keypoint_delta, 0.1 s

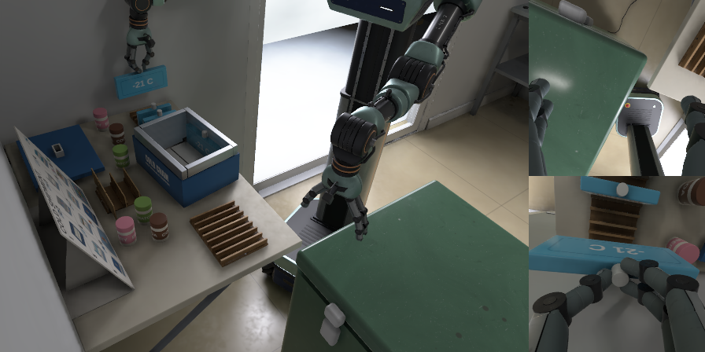R -384 744 1393, -8 100 0, -68 -6 -73, 5, tips 0 -12 145, 12 12 147, -12 10 146. L 208 719 688, 0 100 0, -81 0 58, 126, tips 0 75 145, 12 -74 147, -12 -74 147. Base. Camera 1806, 4 66 75, 100 -7 0

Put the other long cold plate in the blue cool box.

R512469469494499495507499498t500515493i500486494m500490496 L500500499 B500500500
